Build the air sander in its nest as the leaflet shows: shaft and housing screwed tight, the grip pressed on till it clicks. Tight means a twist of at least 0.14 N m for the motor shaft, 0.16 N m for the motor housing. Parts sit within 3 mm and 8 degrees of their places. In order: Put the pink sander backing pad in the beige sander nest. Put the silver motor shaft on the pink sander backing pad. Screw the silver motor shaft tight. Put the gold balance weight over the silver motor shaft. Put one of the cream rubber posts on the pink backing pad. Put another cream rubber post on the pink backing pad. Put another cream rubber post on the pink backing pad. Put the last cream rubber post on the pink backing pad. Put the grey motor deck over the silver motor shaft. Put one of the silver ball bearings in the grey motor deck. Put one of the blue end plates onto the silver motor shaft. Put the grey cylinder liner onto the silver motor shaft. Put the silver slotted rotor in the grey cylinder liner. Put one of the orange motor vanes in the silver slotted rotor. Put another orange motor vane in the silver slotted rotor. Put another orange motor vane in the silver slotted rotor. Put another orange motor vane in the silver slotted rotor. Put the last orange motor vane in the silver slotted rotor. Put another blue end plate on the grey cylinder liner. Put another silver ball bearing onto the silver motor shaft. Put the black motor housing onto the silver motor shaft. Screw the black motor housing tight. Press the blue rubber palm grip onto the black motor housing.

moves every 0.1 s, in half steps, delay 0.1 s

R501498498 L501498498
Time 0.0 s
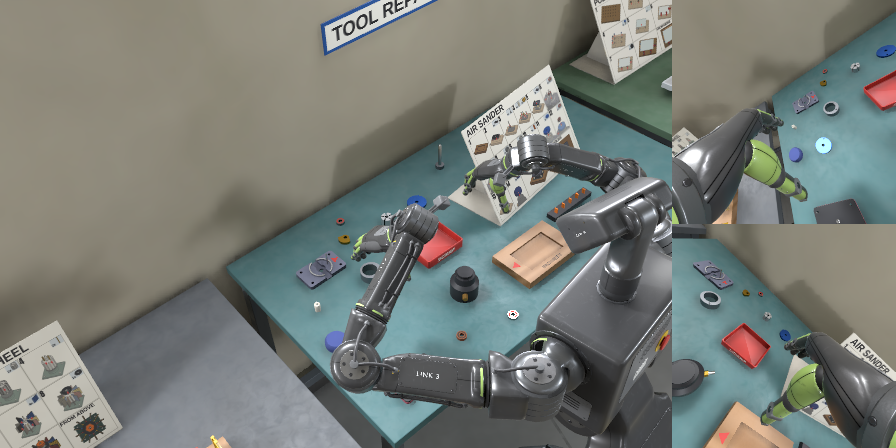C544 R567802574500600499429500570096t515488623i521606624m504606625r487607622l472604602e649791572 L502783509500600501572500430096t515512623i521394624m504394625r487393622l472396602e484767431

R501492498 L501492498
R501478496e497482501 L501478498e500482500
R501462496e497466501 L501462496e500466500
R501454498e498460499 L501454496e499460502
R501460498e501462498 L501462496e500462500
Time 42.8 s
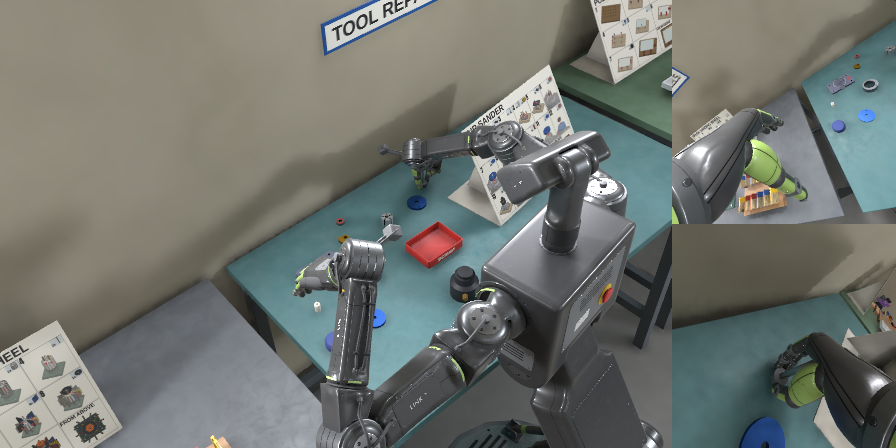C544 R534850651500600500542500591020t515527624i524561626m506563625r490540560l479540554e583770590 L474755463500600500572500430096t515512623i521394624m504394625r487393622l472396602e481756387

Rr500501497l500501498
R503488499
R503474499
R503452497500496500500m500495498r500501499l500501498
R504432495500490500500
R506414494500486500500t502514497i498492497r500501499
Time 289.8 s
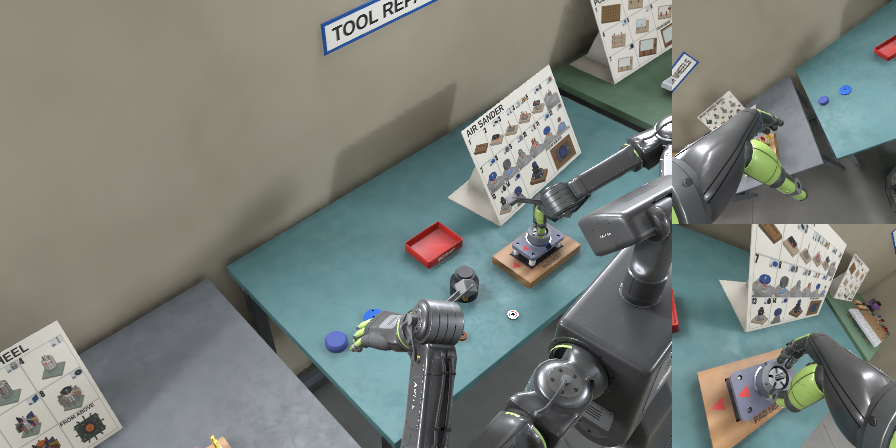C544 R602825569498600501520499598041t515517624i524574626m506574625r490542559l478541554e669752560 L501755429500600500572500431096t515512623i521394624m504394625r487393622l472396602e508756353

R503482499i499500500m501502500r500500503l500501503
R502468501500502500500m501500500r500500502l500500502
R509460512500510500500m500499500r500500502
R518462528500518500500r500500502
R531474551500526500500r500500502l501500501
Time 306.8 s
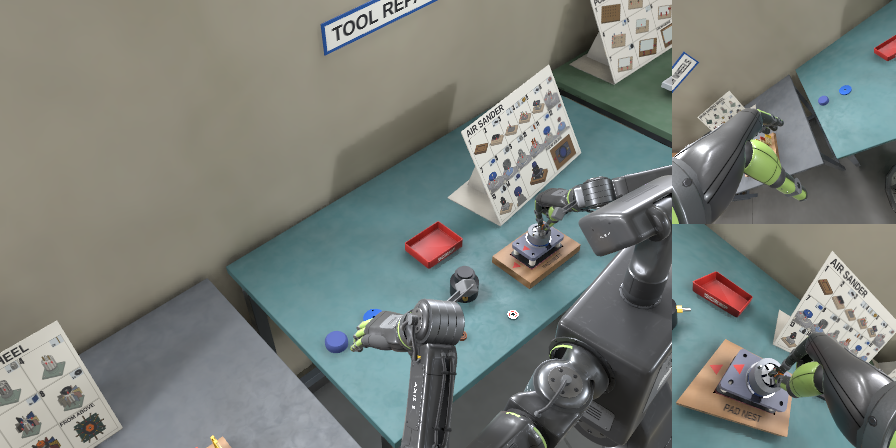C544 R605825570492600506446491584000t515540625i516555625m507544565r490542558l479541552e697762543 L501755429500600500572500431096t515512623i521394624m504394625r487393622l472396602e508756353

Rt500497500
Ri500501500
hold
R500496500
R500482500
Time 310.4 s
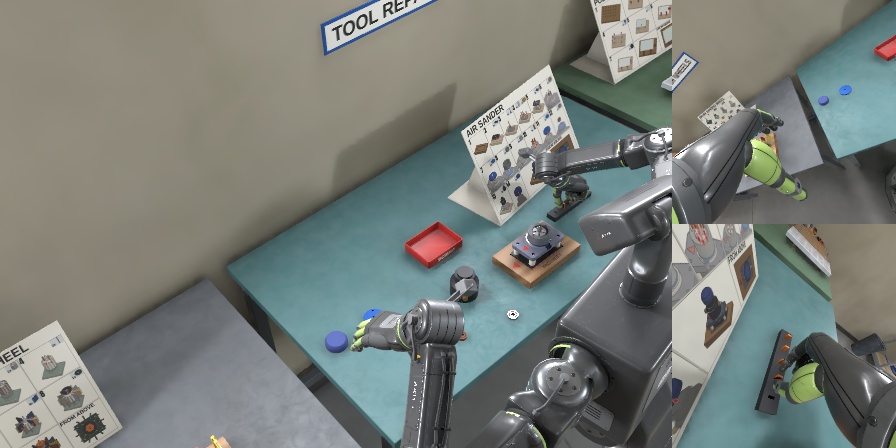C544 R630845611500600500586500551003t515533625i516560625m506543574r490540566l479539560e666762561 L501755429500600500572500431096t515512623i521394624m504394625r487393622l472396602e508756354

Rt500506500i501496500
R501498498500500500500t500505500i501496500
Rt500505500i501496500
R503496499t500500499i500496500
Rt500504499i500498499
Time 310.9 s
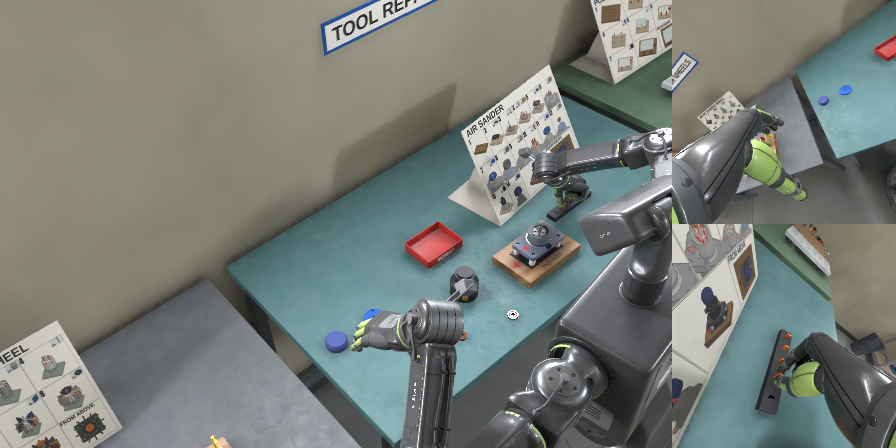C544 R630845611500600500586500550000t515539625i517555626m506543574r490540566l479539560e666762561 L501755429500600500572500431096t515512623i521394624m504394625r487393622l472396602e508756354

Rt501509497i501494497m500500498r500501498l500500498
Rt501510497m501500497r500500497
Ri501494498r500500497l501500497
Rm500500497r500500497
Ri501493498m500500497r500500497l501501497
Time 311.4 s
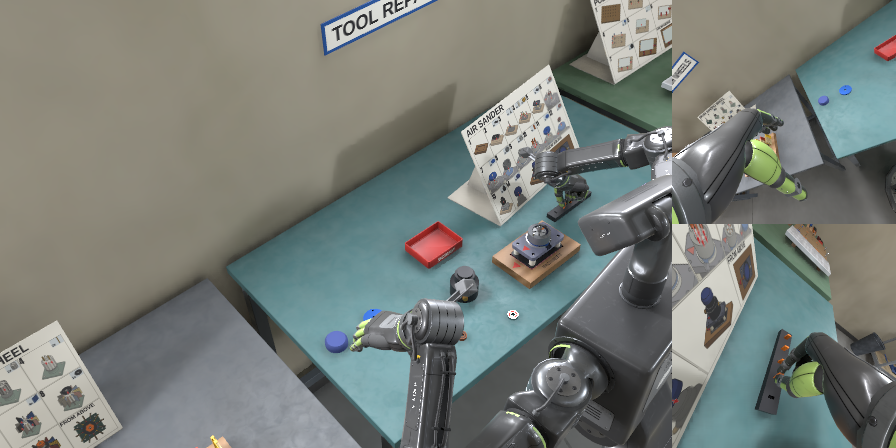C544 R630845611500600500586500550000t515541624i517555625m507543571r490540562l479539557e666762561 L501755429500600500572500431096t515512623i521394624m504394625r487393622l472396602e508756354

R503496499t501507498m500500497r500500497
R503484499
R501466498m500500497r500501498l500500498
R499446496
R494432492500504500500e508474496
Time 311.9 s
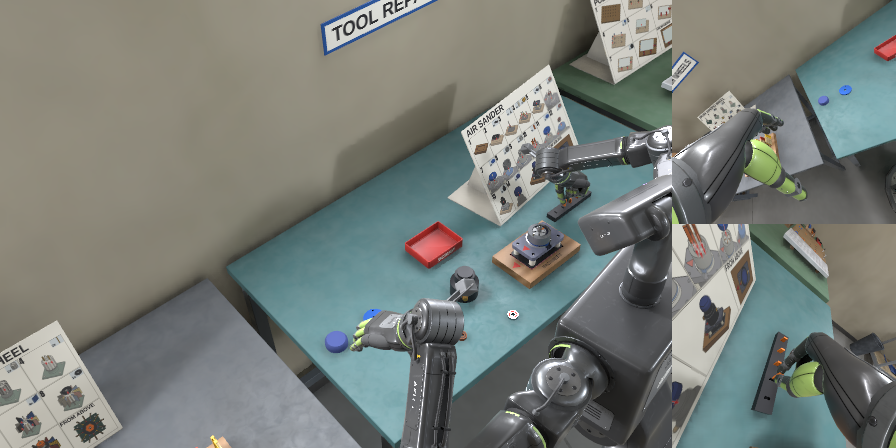C544 R630838611500600500586500550000t515541624i517555625m507544566r491541559l479540553e668760560 L501755429500600500572500431096t515512623i521394624m504394625r487393622l472396602e508756354

R483428477500508500500m500501498r499501499l500501499
R470428460500512500500
R459436443500514500500
R450444431500516500500
R444452425498518499500
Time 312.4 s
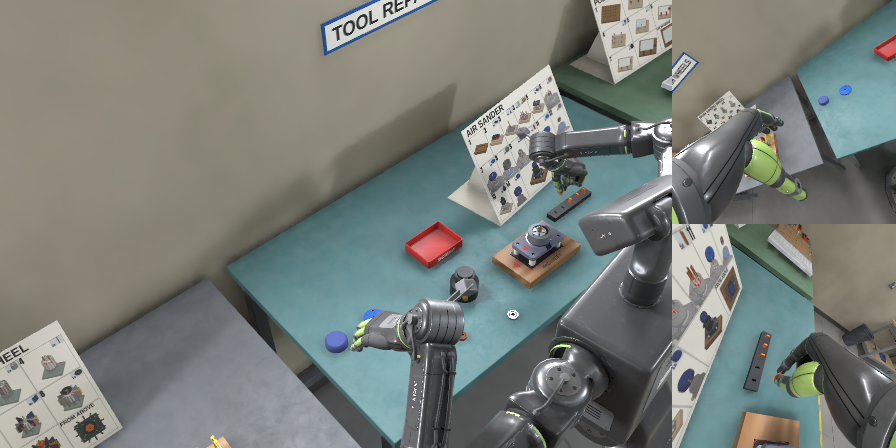C544 R621821599500600501591500540000t515541624i517555625m507545564r490541558l479541552e667754561 L501755429500600500572500431096t515512623i521394624m504394625r487393622l472396602e508756354

R441460422498520499500
R440472417498520499500e444470510
R440480417500518500500e434454506
R446488426500514500500e437462503
R455498435498510499500e444476501
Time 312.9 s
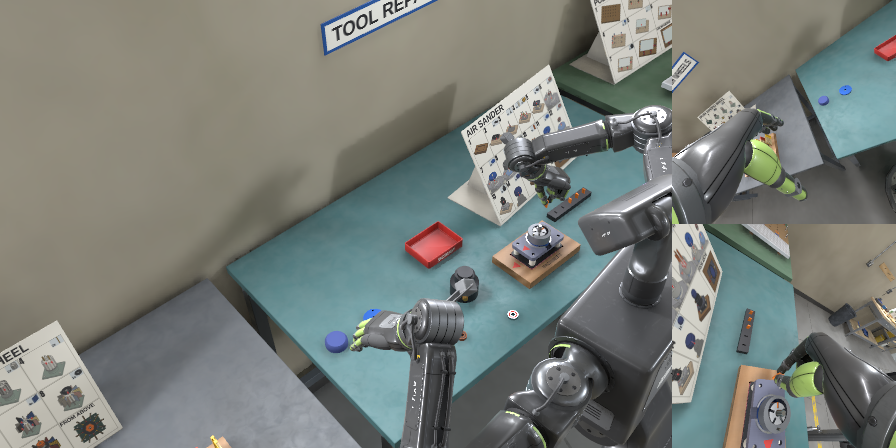C544 R607814580500600501597499526000t515541624i517555625m507545564r490541558l479541552e656747562 L501755429500600500572500431096t515512623i521394624m504394625r487393622l472396602e508756353

R469512455498508499500e453484500
R482522474e472494501
R493530489499502502500e482508502
R501532496
R504520501
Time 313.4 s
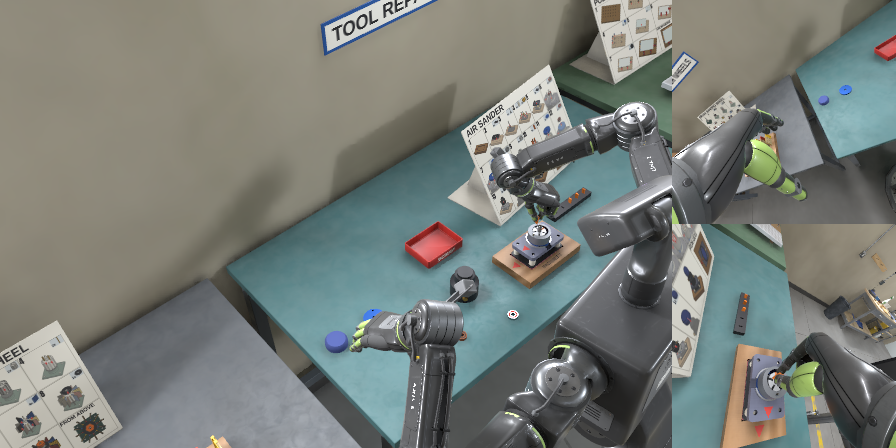C544 R601820572501600501598499521000t515541624i517555625m507545564r490541558l479541552e645745563 L501755429500600500572500431096t515512623i521394624m504394625r487393622l472396602e508756354

R502506501
hold
hold
R501500498501498496500
R499500497505496491500
R499500497507496487500
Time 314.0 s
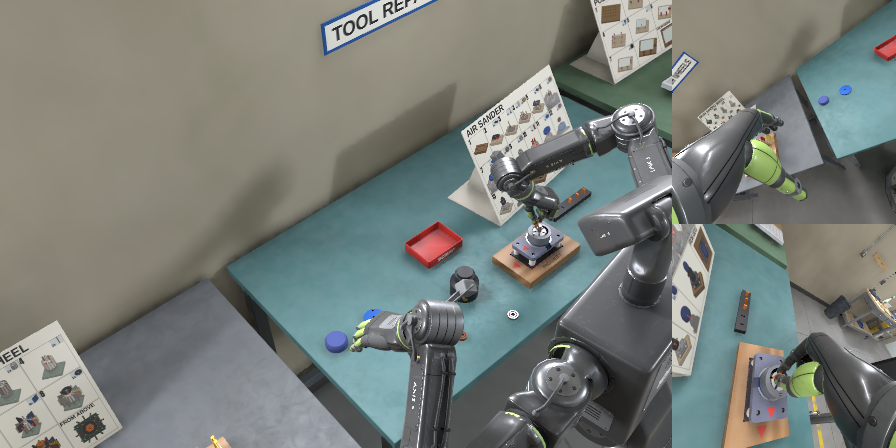C544 R601821572502600501597497522000t515541624i517555625m507545564r490541558l479541552e643746563 L501755429500600500572500431096t515512623i521394624m504394625r487393622l472396602e508756354

R497500497507494486500
R499502496506494489500
R501506496504498495500
R503510499
R504512501
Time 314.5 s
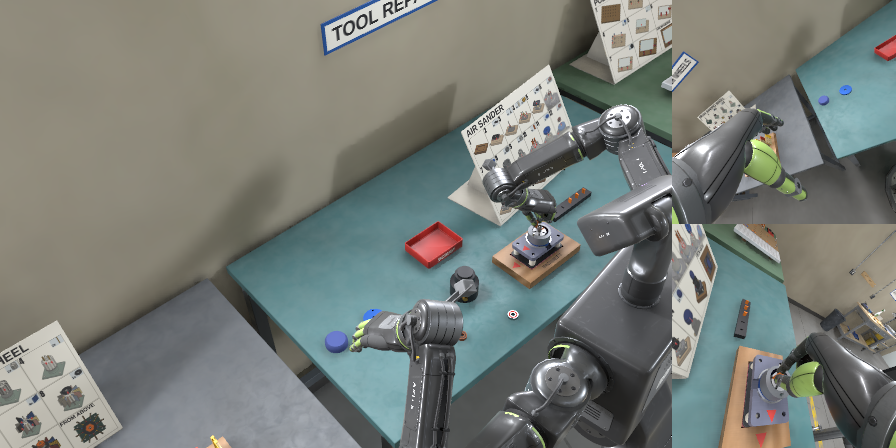C544 R600822571511599507596488525000t515541624i517555625m507545564r490541558l479541552e638746563 L501755429500600500572500431096t515512623i521394624m504394625r487393622l472396602e508756354

R504510499
R502496501
hold
hold
hold
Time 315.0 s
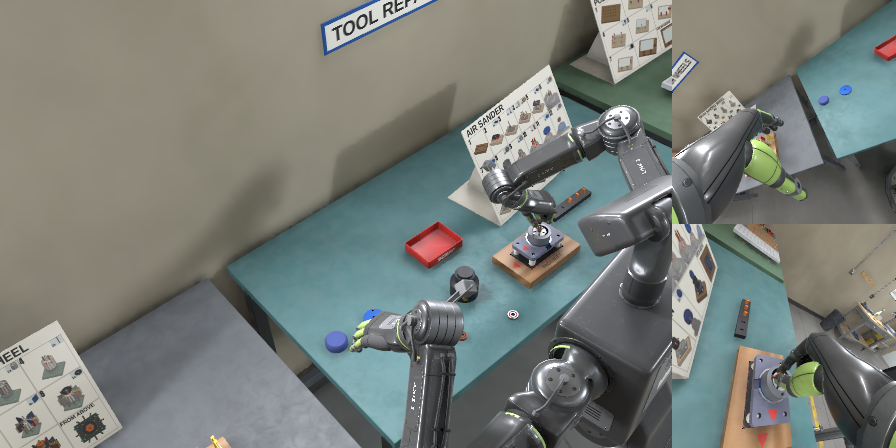C544 R600823572511599506596488525000t515541624i517555626m507545564r490541558l479541552e638746563 L501755429500600500572500431096t515512623i521394624m504394625r487393622l472396602e508756354

hold
hold
R502492501
R501486503
hold
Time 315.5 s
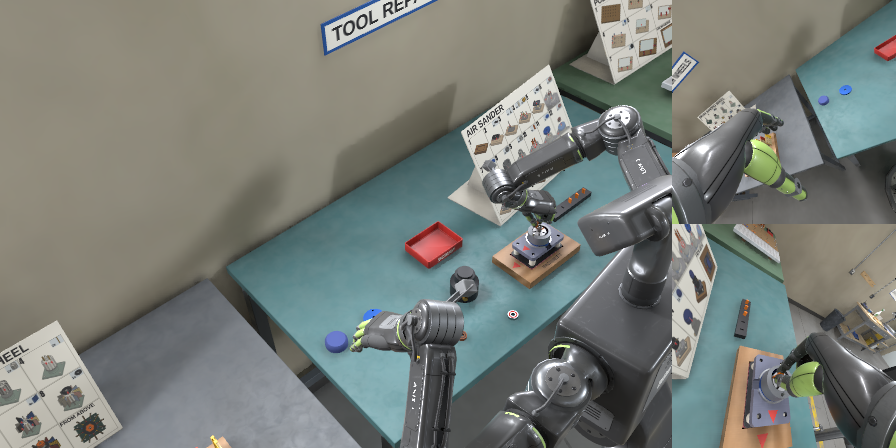C544 R600822572511599506596488525000t515541624i517555626m507545564r490541558l479541552e638746563 L501755429500600500572500431096t515512623i521394624m504394625r487393622l472396602e508756354

R502496501
hold
hold
hold
R505502498502502505500
R506504496504502508500
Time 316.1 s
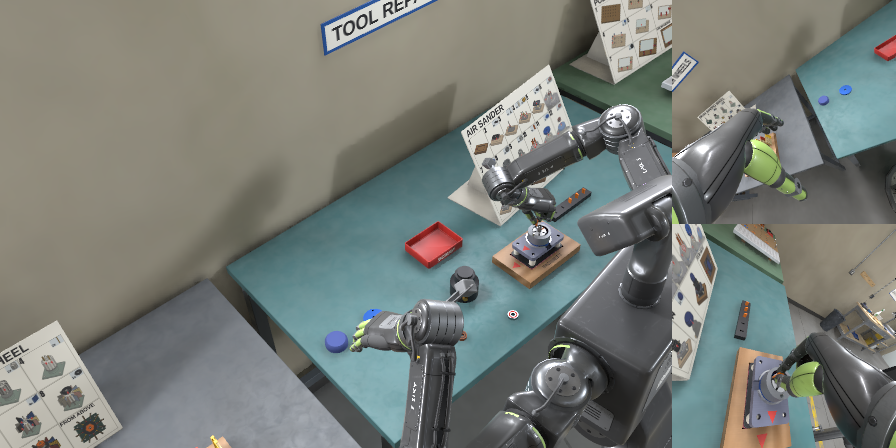C544 R600821572511599507596488525000t515541624i517555626m507545564r490541558l479541552e638746563 L501755429500600500572500431096t515512623i521394624m504394625r487393622l472396602e508756354

R503504497502502507500
R501504498
R503504499
R503502499
hold
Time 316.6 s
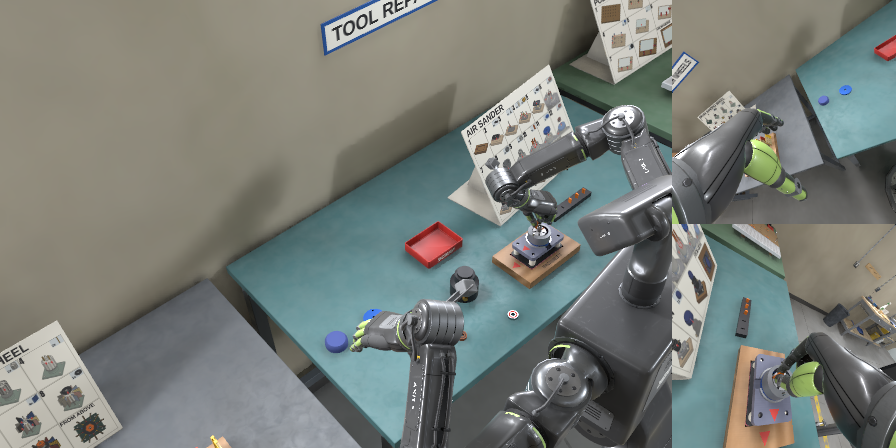C544 R600823572507599508597491524000t515541624i517555626m507545564r490541558l479541552e640746563 L501755429500600500572500431096t515512623i521394624m504394625r487393622l472396602e508756354

R503500499
R504500499
hold
hold
R503500499
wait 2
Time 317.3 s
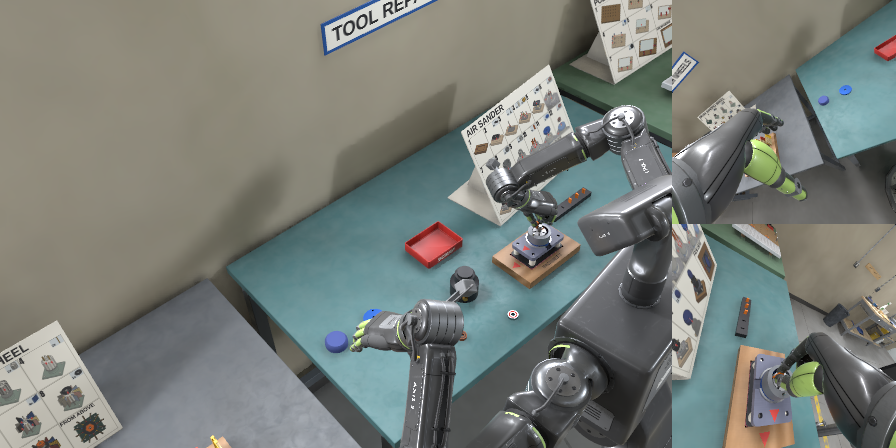C544 R601823571507599508597491524000t515541624i517555626m507545564r490541558l479541552e640747563 L501755429500600500572500431096t515512623i521394624m504394625r487393622l472396602e508756354

R502500501
hold
R503502499
R503502499
R503504499
R501506498
hold
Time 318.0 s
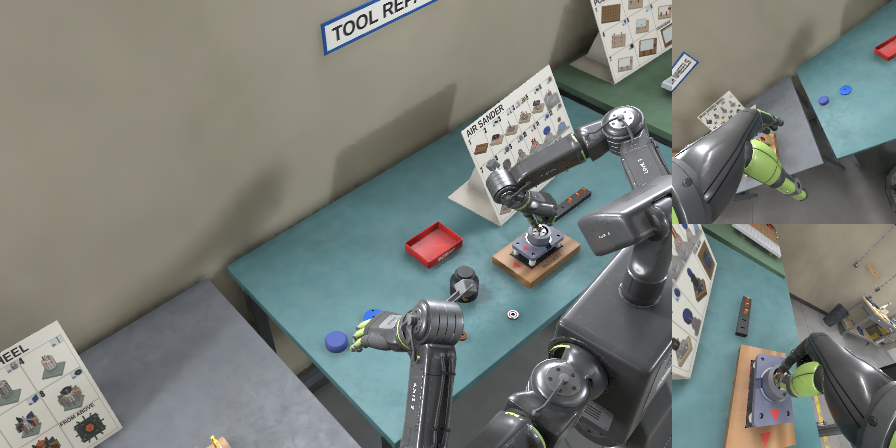C544 R601824571507599508597491524000t515541624i517555626m507545564r490541558l479541552e640747563 L501755429500600500572500431096t515512623i521394624m504394625r487393622l472396602e508756354

R503500499
hold
Rt502506498i501492497r500501499
Rt502505499i501494498
Rt500502499i500498499r500501500
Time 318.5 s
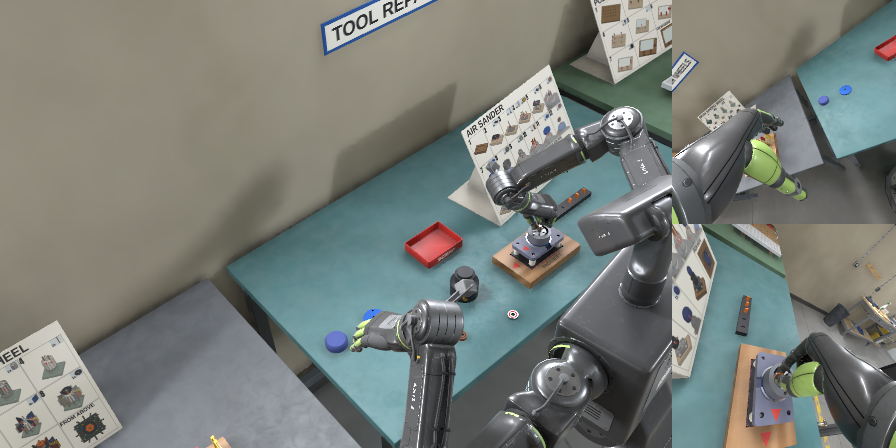C544 R601825571507599508597491524000t515541624i517555625m507545564r490542557l479541552e640748563 L501755429500600500572500431096t515512623i521394624m504394625r487393622l472396602e508756354

Rt500499500i500501500r500499501
Rt500497500i500503500
Rt500496500i500504500
Rt500497500
Rt500497500i500501500
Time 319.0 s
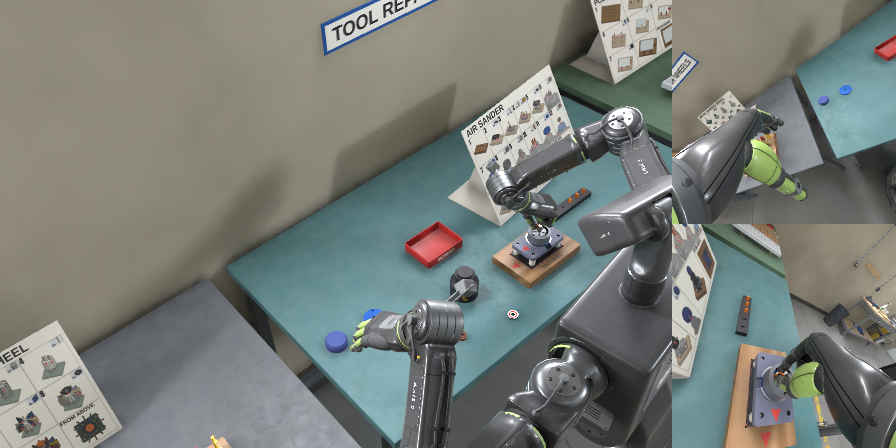C544 R601825571507599508597491524000t515539624i517558625m507545564r490541558l479541552e640747563 L501755429500600500572500431096t515512623i521394624m504394625r487393622l472396602e508756354

Ri500499500
hold
R503498499
R503484499
R502470501
R507464505t500498500m500501503r500500502l500499503
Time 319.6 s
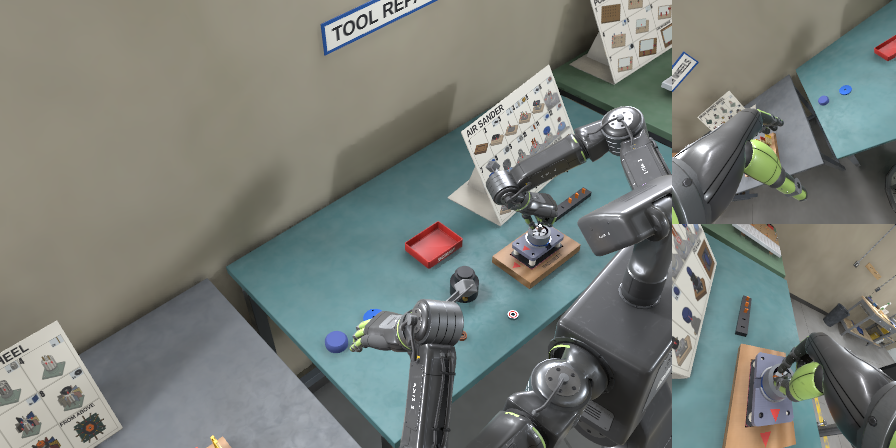C544 R601824571507599508597491524000t515537624i517558625m507545564r490541558l479541552e640747563 L501755429500600500572500431096t515512623i521394624m504394625r487393622l472396602e508756354

R513466511500498500500t500499500i499500500m500500504r500498503l500499504
R528474529500496500500r500499506l500499503
R544484550499492502500m500497505
R557496567497490503500m500498505l500500502
R564504576497488503500r500500502
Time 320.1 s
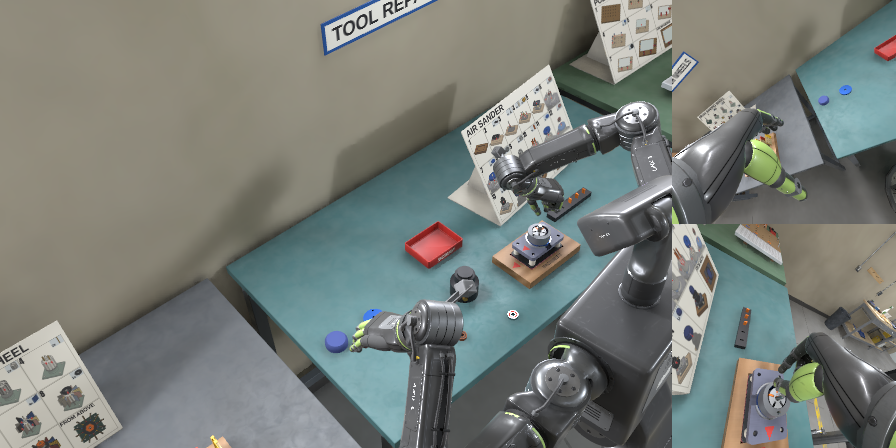C544 R607816580505600507596493528000t515535624i516558625m507543570r490540564l478540556e652745562 L501755429500600500572500431096t515512623i521394624m504394625r487393622l472396602e508756353

R566512578497486503500m500500502r500500502e560508492
R566518577497486501500m500501502l500500502e555506490
R564524576497486501500e548518491
R561530575497486503500l501500501e548532491
R558538569497486503500e541542493
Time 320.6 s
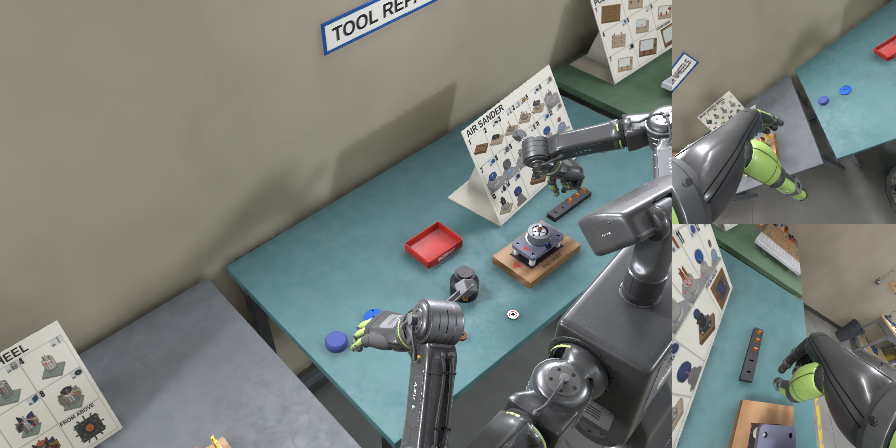C544 R623820599503600504592496539000t515536624i516558625m507543574r490540566l478540559e664748561 L501755429500600500572500431096t515512623i521394624m504394625r487393622l472396602e508756354

R556546564497486501500l501499501e530536494
R545552552499488502500e513530498
R532552537499492502500e504528501
R518544521499494502500e499524502
R507534509
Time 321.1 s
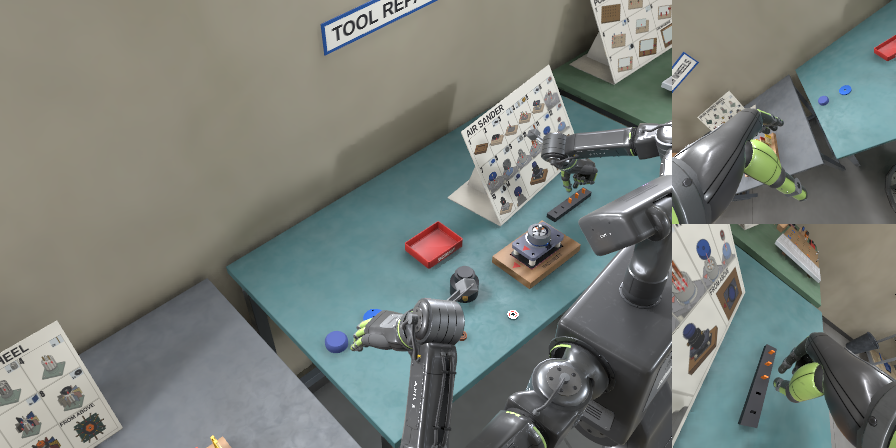C544 R636835615501600500587499549000t515536624i516558625m507543574r490540566l479539560e670758560 L501755429500600500572500431096t515512623i521394624m504394625r487393622l472396602e508756354

R502518501502498501500
hold
hold
hold
R500510500t500497500i499503500
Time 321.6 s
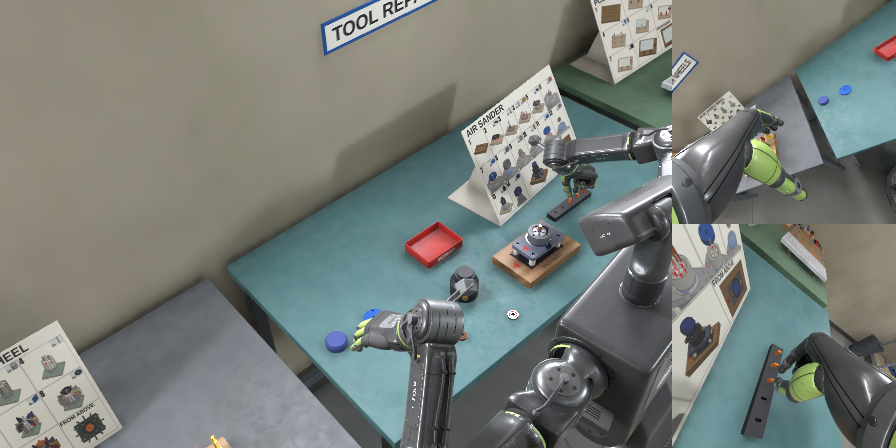C544 R636838615500600501586500550000t515536624i516558625m507543574r490540566l479539560e670759560 L501755429500600500572500431096t515512623i521394624m504394625r487393622l472396602e508756354

R500522500
R501528498
R501526498i500501500
R501516498
hold
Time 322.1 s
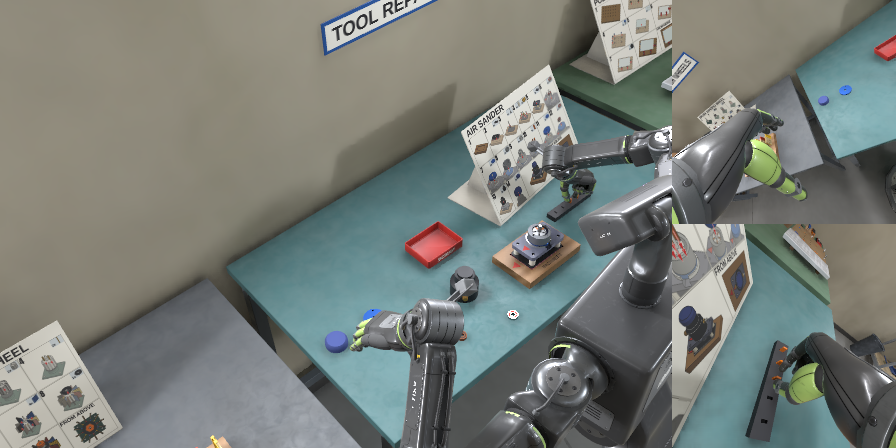C544 R636845616500600500586500550004t515533624i515561625m507544574r490540566l479539560e668761561 L501755429500600500572500431096t515512623i521394624m504394625r487393622l472396602e508756354

hold
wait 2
Rt500504500i500495500
R501498498500502500500
Rt500504500i500495500
R501498498500500500500t500504500i500495500
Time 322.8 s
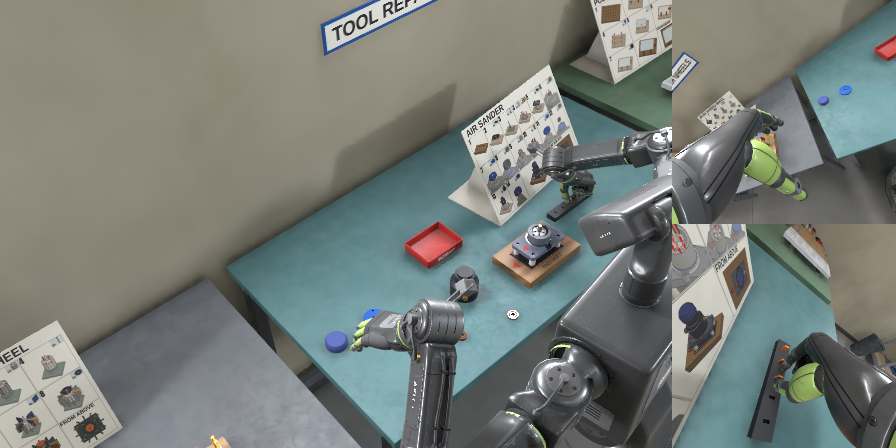C544 R636845616500600500587500550000t515536624i516557626m507544574r490540566l479539560e667761561 L501755429500600500572500431096t515512623i521394624m504394625r487393622l472396602e508756354

Rt500504500i501495500
Rt500504500i501495499
Rt501501500
Rt501506498i501493497m500500498r500501498l500501498
Rt501507497i501492497m500500497r500500497l500500497
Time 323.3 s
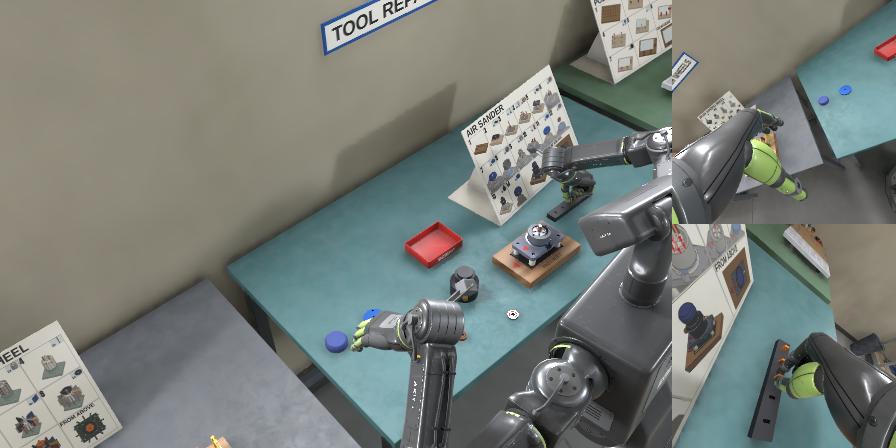C544 R636845616500600500587500550000t515538625i517553626m507544574r490540566l479539560e667761561 L501755429500600500572500431096t515512623i521394624m504394625r487393622l472396602e508756354

Rt501508497m500500497r500500497
Rm500500497r500500497l501500497
Rm500500497r500500497
R501494498m500500497r500500497l501501498
R501482498m500500497r500500497l500500498
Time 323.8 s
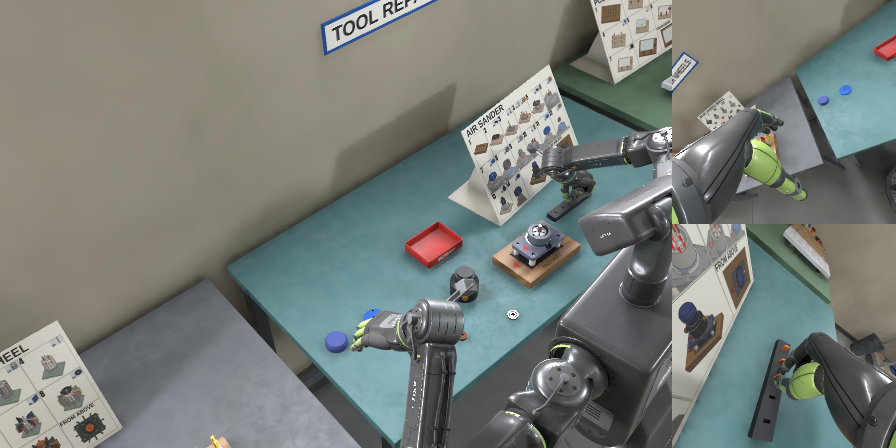C544 R636845616500600500587500550000t515539624i516553625m507544570r490540562l479539556e667761561 L501755429500600500572500431096t515512623i521394624m504394625r487393622l472396602e508756354

R501466498500498500500
R501450496500496500500m500500497r500501498l500501498
R498438493500492500500
R488434481499486502500
R477434469500478500500m500501499r499501499l500501499
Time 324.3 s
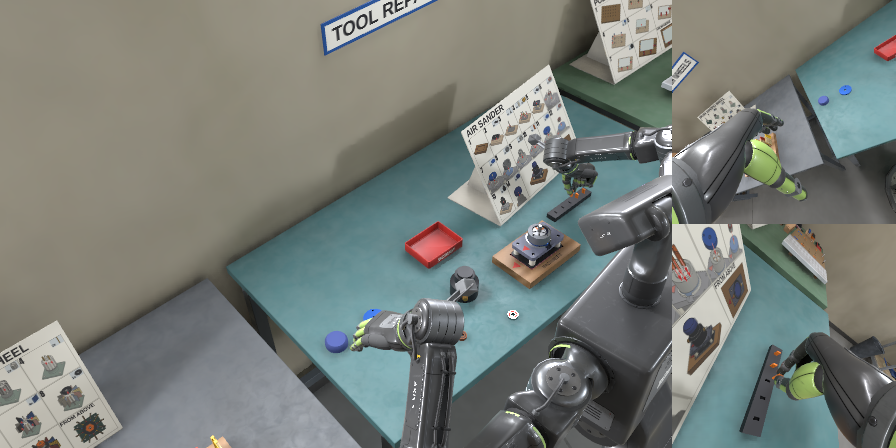C544 R635833615500600500584500554000t515539624i516553625m507544565r490541559l479541553e674757558 L501755429500600500572500431096t515512623i521394624m504394625r487393622l472396602e508756354

R465440456500472500500
R456446446500466500500
R455456442500464500500
R454464439500464500500
R454470439498464499500
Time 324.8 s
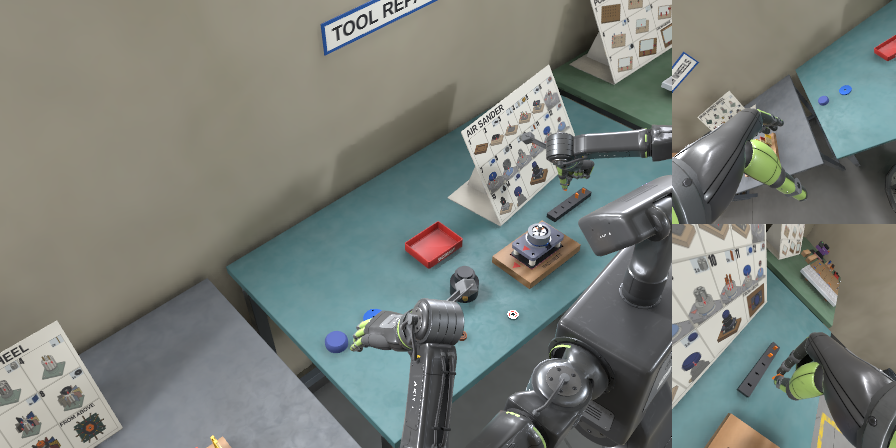C544 R625819602500600501565500576000t515539624i516553625m507545564r490541558l478541552e679756556 L501755429500600500572500431096t515512623i521394624m504394625r487393622l472396602e508756354

R453474441498464499500e498486499
R452478438500464500500
R449482435499464502500
R448486433497464501500
R446490432498464499500
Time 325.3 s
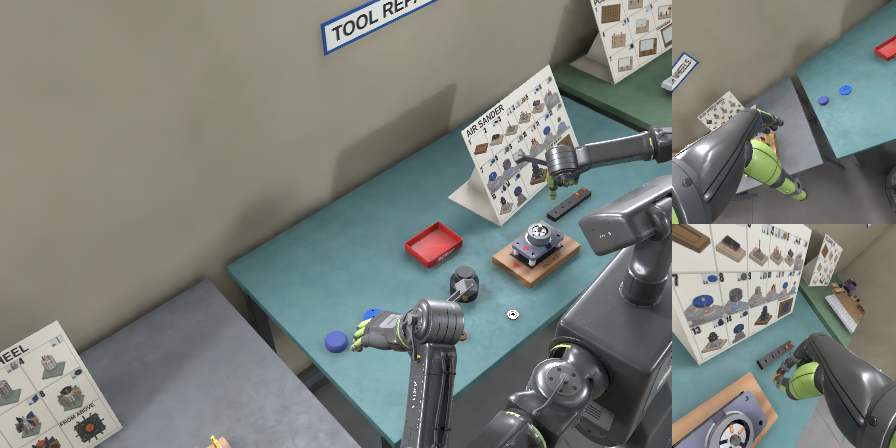C544 R611813585500600500536500593000t515539624i516553625m507545564r490541558l478541552e678753556 L501755429500600500572500431096t515512623i521394624m504394625r487393622l472396602e508756354

R448498433500468500500
R451504440500474500500
R464514458499482502500
R480526474499490502500
R494532487
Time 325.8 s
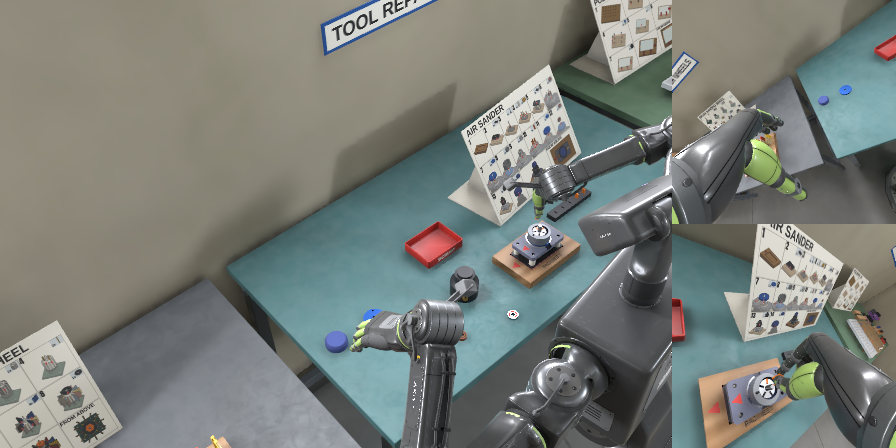C544 R599815570500600500512500599000t515539624i516553625m507545564r490541558l478541552e670752559 L501755429500600500572500431096t515512623i521394624m504394625r487393622l472396602e508756354

R501532496500498500500
R504520501
hold
hold
hold
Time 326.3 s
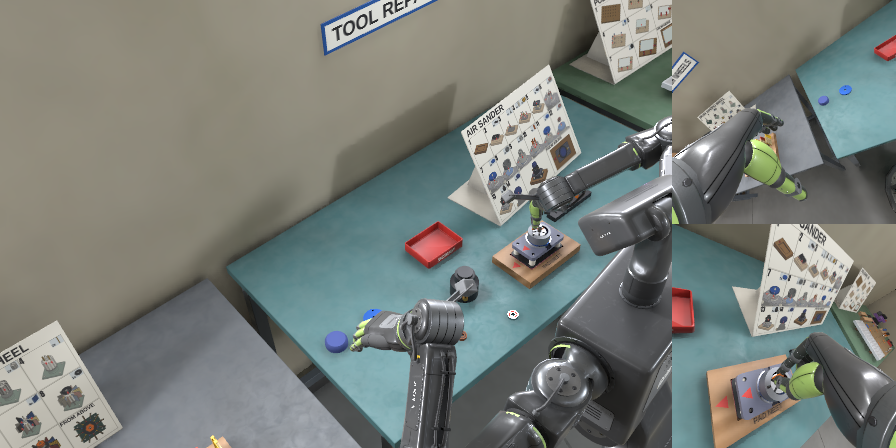C544 R598821569500600500511500599000t515539624i516553625m507545564r490541558l478541552e669753560 L501755429500600500572500431096t515512623i521394624m504394625r487393622l472396602e508756354

R501500496502498501500
R503502492511492500500
R505506491513490498500
R504508495e499496502
R503510499
R500510500
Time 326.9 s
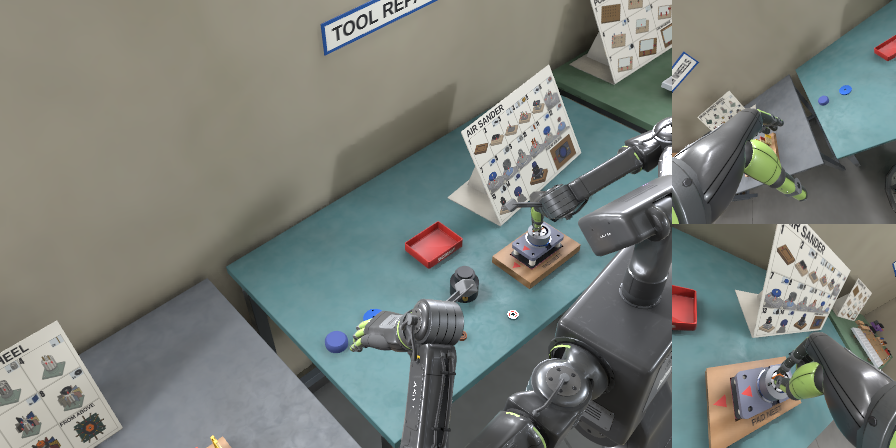C544 R599822568500600506506494600000t515539624i516553625m507545564r490541558l478541552e668754560 L501755429500600500572500431096t515512623i521394624m504394625r487393622l472396602e508756354

R501510498
hold
R503500499
hold
hold
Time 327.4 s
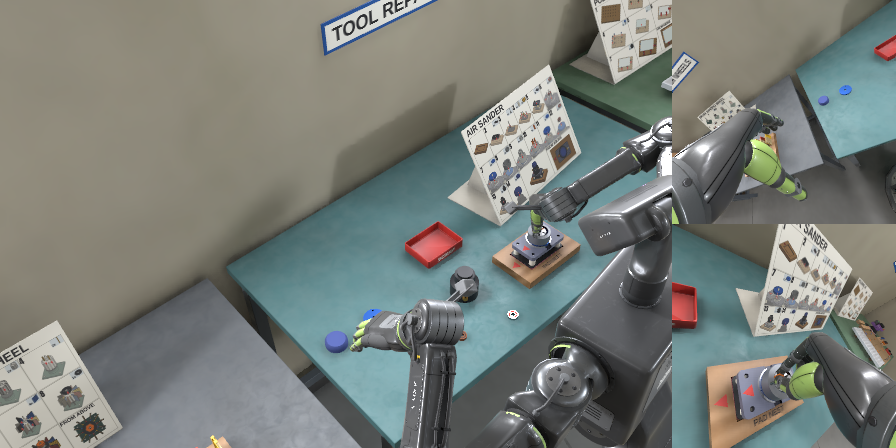C544 R599824568500600506506494600000t515539624i516553626m507545564r490541558l478541552e668754560 L501755429500600500572500431096t515512623i521394624m504394625r487393622l472396602e508756354

Rt501505499i501494499r500501500
Rt500502500i500498500
Rt500499500i500501500r500499500
Rt500496500i499504500r500499500
Ri499505500
